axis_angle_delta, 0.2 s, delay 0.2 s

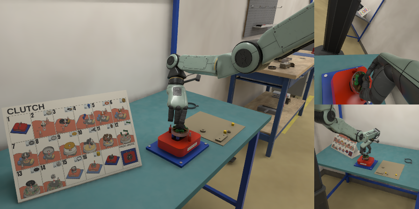R 592 189 118, 0 1 -100, -88 48 1, 10, tips 22 34 129, 24 73 131, 7 53 90, -13 48 79. Base. Camera -148 694 587, 81 -43 -39, -46 -89 3

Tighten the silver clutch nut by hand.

position: 0.3 -0.1 0.0; rotation: -0.02 -0.01 -1.00 27.3; gripper: 0.0; thumb: 0.1 0.9 -0.3; index: 0.1 -0.8 -0.4; middle: 0.1 0.0 -0.4; ring: 0.0 0.0 -0.4
base: 0.0 0.0 0.0
